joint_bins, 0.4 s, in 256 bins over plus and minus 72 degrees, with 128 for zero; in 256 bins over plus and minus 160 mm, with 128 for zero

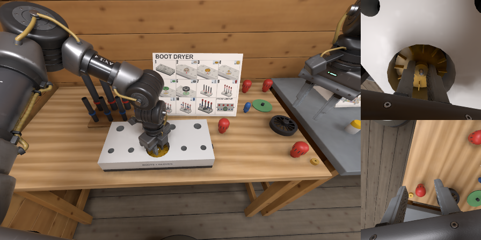R joints 142 32 -126 111 -71 38 -148, 471 -272 306, 0 0 -100, 77 63 0, 44. L joints 107 17 -122 116 -59 3 67, 451 145 55, 0 0 -100, 88 -47 0, 19. Torso joints 702. Base. Camera 129 11 578, 68 10 -73, 14 -99 0

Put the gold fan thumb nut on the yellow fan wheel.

122 138 120 128 129 117 120 109 136 130 131 132 126 135 130 80 129 128 128 128
